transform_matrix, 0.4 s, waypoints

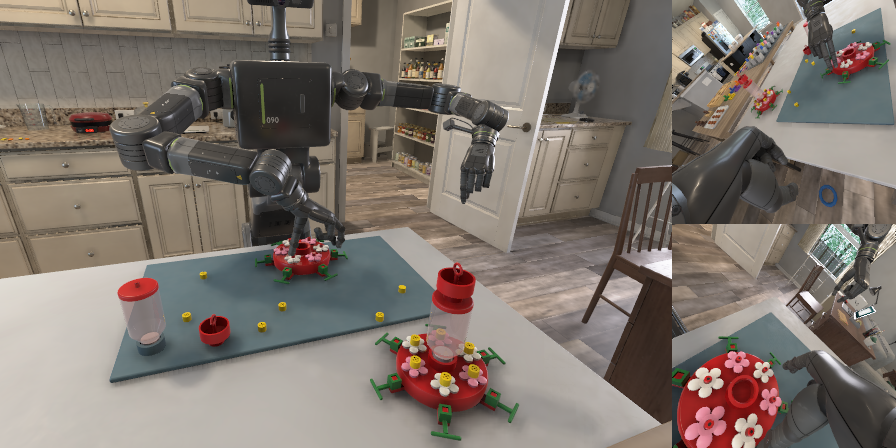R 427 -4 79, 0 -1 -100, -17 99 -1, 96, tips 15 -12 123, 23 103 125, 7 106 125, -10 41 66, -22 39 60. L 413 413 164, 0 -1 -100, -70 71 -1, 16, tips 15 -25 125, 15 -69 125, 6 -43 74, -10 -41 65, -22 -39 60. Base. Camera 1160 -195 462, -87 29 -39, 31 95 2
right matrix: -0.986 -0.169 -0.003 0.427 -0.169 0.986 -0.006 -0.004 0.004 -0.006 -1.000 0.079; gripper: 0.096; thumb: 0.015 -0.012 0.123; index: 0.023 0.103 0.125; middle: 0.007 0.106 0.125; ring: -0.010 0.041 0.066; little: -0.022 0.039 0.060
left matrix: -0.713 -0.701 0.001 0.413 -0.701 0.713 -0.007 0.413 0.004 -0.005 -1.000 0.164; gripper: 0.016; thumb: 0.015 -0.025 0.125; index: 0.015 -0.069 0.125; middle: 0.006 -0.043 0.074; ring: -0.010 -0.041 0.065; little: -0.022 -0.039 0.060
base: 0.000 0.000 0.000

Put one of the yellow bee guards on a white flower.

right matrix: -0.986 -0.169 -0.003 0.431 -0.169 0.986 -0.006 -0.007 0.004 -0.006 -1.000 0.090; gripper: 0.076; thumb: 0.015 0.004 0.124; index: 0.023 0.093 0.125; middle: 0.007 0.093 0.125; little: -0.021 0.039 0.059
left matrix: -0.713 -0.701 0.000 0.413 -0.701 0.713 -0.007 0.413 0.005 -0.005 -1.000 0.164; index: 0.014 -0.069 0.125; middle: 0.006 -0.044 0.074; ring: -0.010 -0.041 0.066; little: -0.021 -0.039 0.059
